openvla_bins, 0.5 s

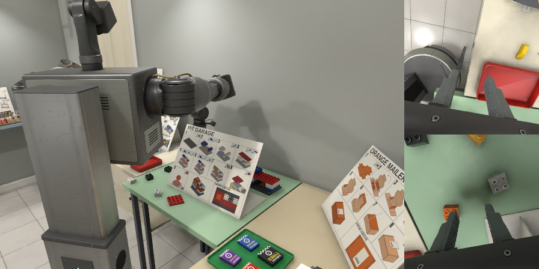R -7 85 1479, 3 95 32, 73 19 -65, 42. L -414 89 1454, 3 94 33, 74 -24 63, 41. Base. Camera 652, -4 -94 -33

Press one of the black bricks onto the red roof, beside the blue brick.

36 154 117 127 121 125 96 128 128 128 128 128 128 95 128 128 128
